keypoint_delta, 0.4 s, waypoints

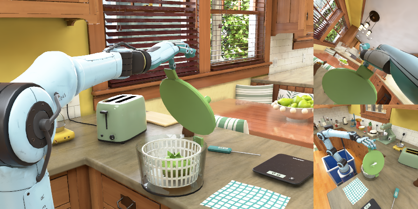R 56 126 1041, 53 64 56, 44 -77 46, 0, tips 62 104 86, 25 52 137, 5 125 149, -15 125 145, -34 123 122. Camera 506, -1 22 98, 100 3 0

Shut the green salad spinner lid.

R433574441485508504484510506t499500499i498488496r500500500l500500500
